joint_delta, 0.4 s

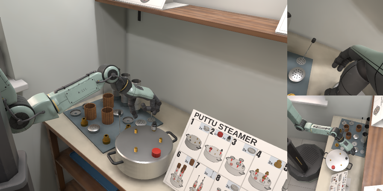R joints 75 10 95 -17 -63 22, 202 -583 148, -2 -14 -99, -9 -99 14, 63, tips 19 16 149, 31 98 150, 8 99 150, -13 49 79. Torso joints 827. Base. Camera -641 -213 752, 80 -35 -49, -38 -92 3

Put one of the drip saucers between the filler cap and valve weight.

R406548382509510532506t500496500i500503499m500503500r500500501 B500500500
